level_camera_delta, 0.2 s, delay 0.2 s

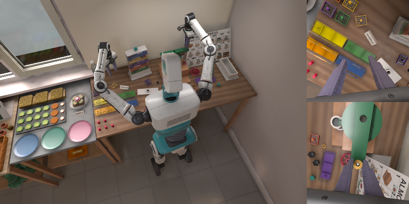R 227 1066 1255, 0 100 0, -23 0 97, 22. L -384 1083 1000, 0 100 0, 57 0 82, 53. Base. Camera 1391, -5 84 54, 100 5 0

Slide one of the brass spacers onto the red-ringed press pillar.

R500509500500500500494 L500500500 B500500500
